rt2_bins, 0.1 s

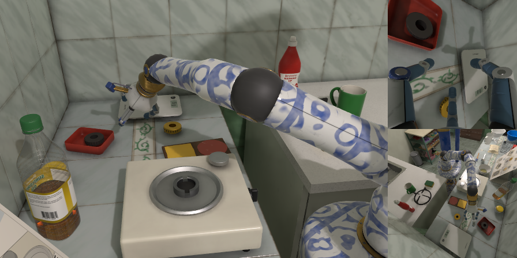R 768 258 65, 68 6 -73, 41 -86 31, 80, tips 0 -48 147, 41 24 147, -41 24 147. Camera -135 630 552, 72 -48 -50, -56 -83 -1

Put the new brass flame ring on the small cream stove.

0 127 111 126 128 132 118 111 128 128 128 128 128 128 128 128 128
